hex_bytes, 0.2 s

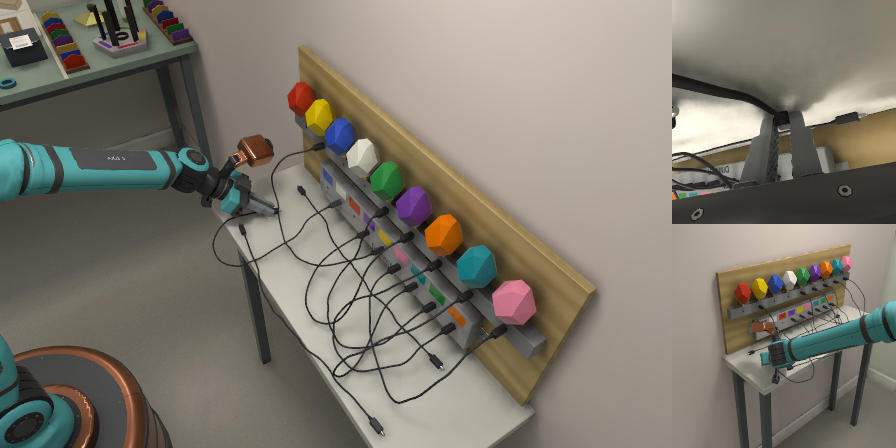R -167 925 933, 78 62 6, -8 0 100, 12. Camera 1761, 0 72 69, 100 0 0

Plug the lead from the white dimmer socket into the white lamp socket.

7F28017F4800800800FF0
